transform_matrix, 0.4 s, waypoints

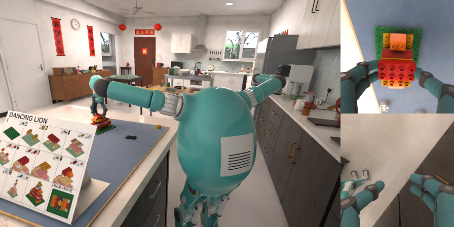R 362 -662 120, -1 -1 -100, -4 -100 1, 45, tips 0 -32 146, 12 30 146, -12 31 147. L 468 558 110, 1 1 -100, -77 -64 -1, 57, tips 0 36 145, 12 -38 146, -12 -38 146. Base. Camera -742 542 502, 88 -36 -31, -36 -93 4
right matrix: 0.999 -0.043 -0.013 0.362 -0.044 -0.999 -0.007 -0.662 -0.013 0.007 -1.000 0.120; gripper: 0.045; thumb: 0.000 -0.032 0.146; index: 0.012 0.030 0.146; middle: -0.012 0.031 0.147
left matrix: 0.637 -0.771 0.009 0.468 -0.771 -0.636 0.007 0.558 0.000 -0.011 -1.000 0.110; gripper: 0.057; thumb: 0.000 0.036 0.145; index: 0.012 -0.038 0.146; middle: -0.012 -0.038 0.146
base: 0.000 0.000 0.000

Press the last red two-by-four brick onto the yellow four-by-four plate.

right matrix: 0.999 -0.043 -0.015 0.362 -0.044 -0.999 -0.008 -0.661 -0.014 0.008 -1.000 0.120; thumb: 0.000 -0.031 0.146
left matrix: 0.635 -0.773 0.002 0.468 -0.773 -0.634 0.006 0.558 -0.004 -0.005 -1.000 0.090; gripper: 0.042; thumb: 0.000 0.005 0.135; index: 0.012 -0.011 0.140; middle: -0.012 -0.011 0.140
